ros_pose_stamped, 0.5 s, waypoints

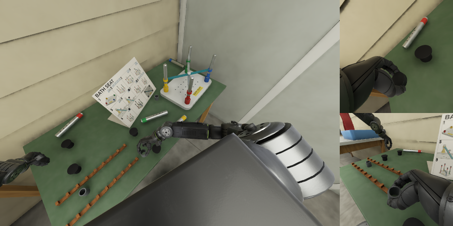R 339 9 76, -42 52 -75, 78 62 0, 27, tips 13 17 105, 20 55 106, 5 57 106, -8 36 47, -18 35 43. L 555 482 76, 0 -1 -100, -95 -31 0, 32, tips 13 -17 104, 19 -62 105, 4 -61 105, -9 -36 47, -18 -35 43. Base. Camera 116 -34 714, 49 -28 -82, -49 -87 0
right_pose: {position: {x: 0.3393, y: 0.0092, z: 0.0764}, orientation: {x: -0.406, y: -0.842, z: -0.153, w: 0.322}}
right_gripper: {position: 0.0268}
right_thumb: {thumb_x: 0.0129, thumb_y: 0.0169, thumb_z: 0.1046}
right_index: {index_x: 0.0201, index_y: 0.0554, index_z: 0.1057}
right_middle: {middle_x: 0.0049, middle_y: 0.0571, middle_z: 0.1059}
right_ring: {ring_x: -0.0081, ring_y: 0.0357, ring_z: 0.0469}
right_little: {little_x: -0.0182, little_y: 0.0350, little_z: 0.0427}
left_pose: {position: {x: 0.5548, y: 0.4825, z: 0.0764}, orientation: {x: 0.811, y: -0.585, z: 0.001, w: 0.003}}
left_gripper: {position: 0.0323}
left_thumb: {thumb_x: 0.0135, thumb_y: -0.0167, thumb_z: 0.1043}
left_index: {index_x: 0.0195, index_y: -0.0619, index_z: 0.1051}
left_middle: {middle_x: 0.0040, middle_y: -0.0615, middle_z: 0.1053}
left_ring: {ring_x: -0.0087, ring_y: -0.0360, ring_z: 0.0471}
left_little: {little_x: -0.0183, little_y: -0.0347, little_z: 0.0425}
base: {forward: 0.0000, left: 0.0000, turn_left: 0.000}

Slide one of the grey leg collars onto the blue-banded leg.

right_pose: {position: {x: 0.3850, y: -0.0208, z: 0.1189}, orientation: {x: -0.454, y: -0.819, z: -0.166, w: 0.308}}
right_gripper: {position: 0.0116}
right_thumb: {thumb_x: 0.0138, thumb_y: 0.0309, thumb_z: 0.1014}
right_index: {index_x: 0.0191, index_y: 0.0491, index_z: 0.1041}
right_middle: {middle_x: 0.0046, middle_y: 0.0491, middle_z: 0.1033}
right_ring: {ring_x: -0.0081, ring_y: 0.0359, ring_z: 0.0464}
right_little: {little_x: -0.0177, little_y: 0.0343, little_z: 0.0432}
left_pose: {position: {x: 0.5837, y: 0.4412, z: 0.1265}, orientation: {x: 0.763, y: -0.645, z: 0.000, w: -0.043}}
left_gripper: {position: 0.0178}
left_thumb: {thumb_x: 0.0145, thumb_y: -0.0457, thumb_z: 0.0943}
left_index: {index_x: 0.0179, index_y: -0.0462, index_z: 0.1011}
left_middle: {middle_x: 0.0042, middle_y: -0.0474, middle_z: 0.1009}
left_ring: {ring_x: -0.0090, ring_y: -0.0354, ring_z: 0.0469}
left_little: {little_x: -0.0180, little_y: -0.0347, little_z: 0.0424}
base: {forward: -0.0001, left: 0.0001, turn_left: 0.000}
